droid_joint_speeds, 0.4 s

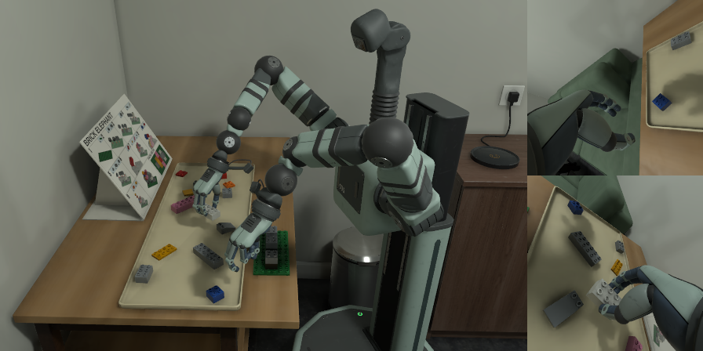R joints 143 39 37 120 32 0 -43, 490 -156 858, 0 0 -100, 87 49 0, 26, tips 12 20 104, 20 58 106, 6 59 105, -8 34 51. L joints 149 23 50 122 68 -5 21, 472 174 919, 0 0 -100, -91 -42 0, 42, tips 13 -12 104, 20 -66 105, 6 -67 105, -8 -34 55. Torso joints 572. Base. Camera 674 980 1586, -26 -84 -48, -96 29 0

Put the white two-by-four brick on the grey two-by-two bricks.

[0.14, 0.03, 0.20, 0.56, -0.24, -0.18, -0.41, 0.86, 0.000, 0.000, 0.000, 0.000, 0.000, 0.000, 0.000, 0.000, 0.000, 0.000, 0.000, -0.004, 0.00, 0.00, 0.00, 0.00, 0.00, 0.00, 0.00, 0.47, 0.000, 0.000, 0.000, 0.000, 0.000, 0.000, 0.000, 0.000, 0.000, 0.000, 0.000, 0.000, -0.001, 0.000, 0.000, 0.000]
